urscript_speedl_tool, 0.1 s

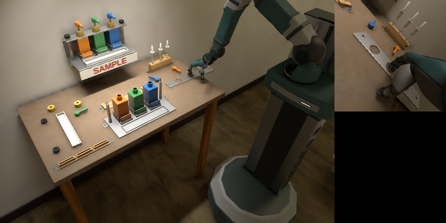R 182 863 1241, 3 100 -3, -69 4 72, 69, tips 15 5 125, 21 89 125, 4 89 126. Base. Camera 1720, 1 67 74, 100 -2 0

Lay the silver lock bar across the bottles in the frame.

speedl(in_tool([-0.072, -0.002, -0.001, -0.06, 0.01, 0.13]), a=5)
rq_move(70)
set_thumb([0.000, 0.000, 0.000])
set_index([0.000, 0.000, 0.000])
set_middle([0.000, 0.000, 0.000])
set_base([0.000, 0.000, 0.00])
